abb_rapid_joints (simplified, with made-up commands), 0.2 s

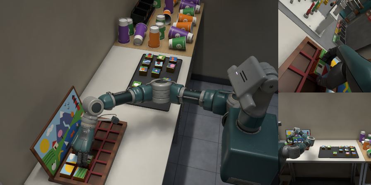R joints 78 17 -70 66 99 -67 -49, 627 80 68, 9 7 -99, 0 100 7, 42, tips 15 18 124, 24 75 125, 6 75 125, -10 42 56, -22 42 51. Torso joints 628. Base. Camera 248 700 1032, 19 -73 -66, -97 -25 0
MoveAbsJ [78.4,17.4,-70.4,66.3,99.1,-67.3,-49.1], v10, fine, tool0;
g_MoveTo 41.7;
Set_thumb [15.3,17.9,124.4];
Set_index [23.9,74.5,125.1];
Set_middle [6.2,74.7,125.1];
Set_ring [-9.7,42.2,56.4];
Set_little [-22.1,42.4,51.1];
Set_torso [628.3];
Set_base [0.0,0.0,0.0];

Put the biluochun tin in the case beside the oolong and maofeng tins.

MoveAbsJ [78.6,17.5,-71.7,65.7,100.3,-66.8,-49.7], v30, fine, tool0;
g_MoveTo 26.6;
Set_thumb [15.8,28.4,122.3];
Set_index [22.8,69.7,124.7];
Set_middle [6.0,69.9,123.8];
Set_ring [-9.8,42.4,56.3];
Set_little [-21.7,41.9,51.3];
Set_base [0.0,-0.2,0.0];
